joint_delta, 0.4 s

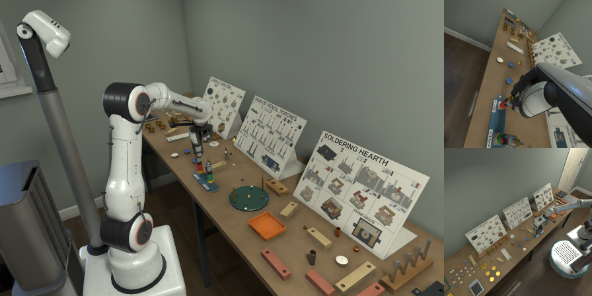R joints -49 12 107 25 38 -67, 387 506 137, 2 0 -100, 16 99 0, 7, tips 21 51 176, 34 83 178, 9 75 177, -14 58 87, -30 57 79. Torso joints 457. Base. Camera 153 -734 827, 24 85 -48, 95 -30 -7

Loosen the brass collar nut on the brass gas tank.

R541595373491772104493t501505499i499496498m500499499r500500500l500500500 B500500500
